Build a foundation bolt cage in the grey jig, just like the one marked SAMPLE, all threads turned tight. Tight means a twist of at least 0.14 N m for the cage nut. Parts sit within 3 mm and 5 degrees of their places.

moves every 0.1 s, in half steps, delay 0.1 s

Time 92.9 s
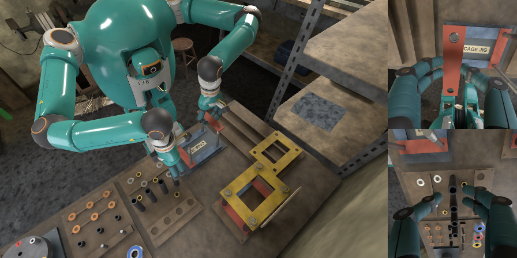C553 R477643318500600500562500421033t500474645i512525646m488525647e404598325 L511642369503600504421505439025t500521645i512479646m488479646e547581430

L500506500
hold
hold
hold
L500510500
L500526500
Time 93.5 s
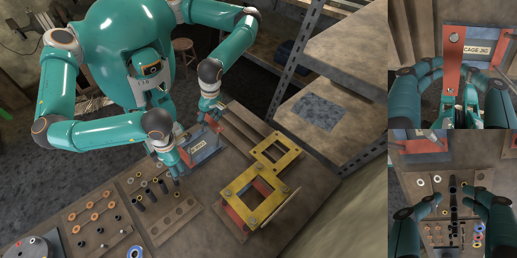C553 R477643318500600500562500421033t500474645i512525646m488525647e404598325 L511644369503600504421505439025t500521645i512479646m488479646e547581430

L500546500
L501562498
L500576500
L500578500
L500568500
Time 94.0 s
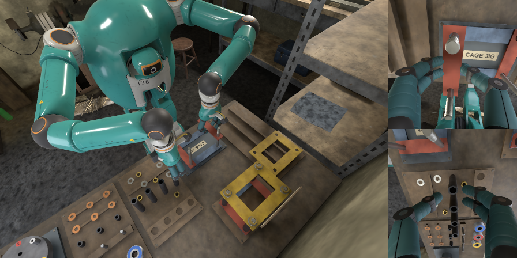C553 R477643318500600500562500421033t500474645i512525646m488525647e404598325 L511658369503600505421505439025t500521645i512479646m488479646e546589430

L500554500
L500538500
L500526500t500488496i500510497m500510497
L500514500t500496499i500503499m500503499
Lt500501500i500499500m500499500
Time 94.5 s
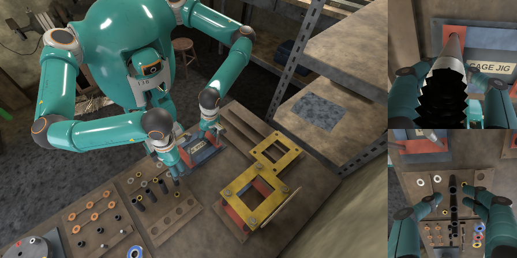C553 R477643318500600500562500421033t500474645i512525646m488525647e404598325 L511672368503600504421505439025t500521645i512479646m488479646e545597429

Lt500502500i500498500m500498500
Lt500503500i500497500m500497500
Li500497500m500497500
Lt500503500m500498500
hold
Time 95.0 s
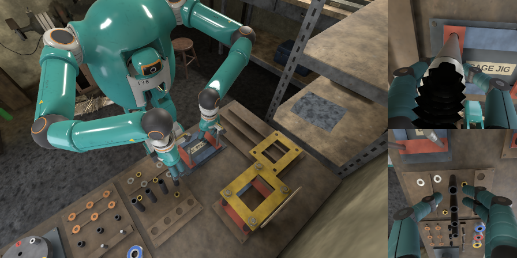C553 R477643318500600500562500421033t500474645i512525646m488525647e404598325 L511672368503600503421505439032t500525646i512475646m488475646e545597429

Lt500502500
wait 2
R498514499 L502488501
R496528500 L501470503m500499500
R496534500 L500440500
R496534500t500503500i500496500m500496500 L500418500
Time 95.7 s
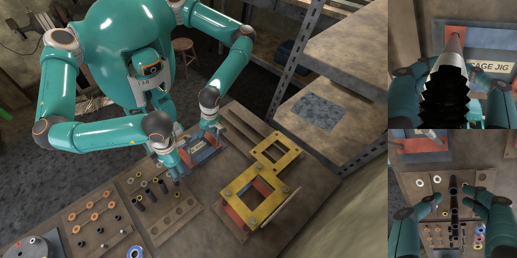C553 R477646318500600500562500421033t500474645i512525646m488525647e404600325 L511669368503600504421505439035t500527646i512474647m488474646e545595430

R497532501t500504499i500498499m500497499 L500406500
R499524502t500503500i500498500m500497500 L499402502502500501500
R500514500t500504499i500497499m500497499 L499404502
Rt500509497i500493498m500493498 L500412500
Rt500501500i500500501m500499500 L498434499
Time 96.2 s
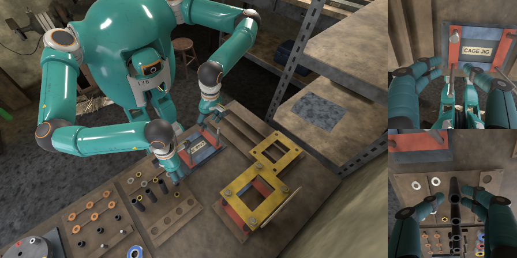C553 R476653319500600500562500421026t500478645i512522646m488521646e402604326 L511644369503600504421505439036t500527646i512474647m488474646e547582430

Rt500497501i500501501m500502501 L500458500e498470499
Rt500495502 L502482501
L500494500
hold
hold
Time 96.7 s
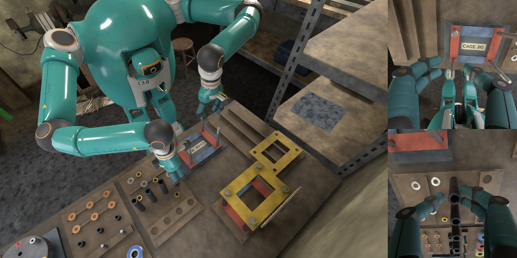C553 R476653318500600500562500421025t500478645i512520646m488521646e402604326 L511633369502600505421505439036t500527646i512474647m488474646e547575430

Rt500504500i500497500m500496500
Rt500505500i500496500
Rt500505500m500496500
Rt500505500i500496500m500496500
Rt500504500i500496500m500496500
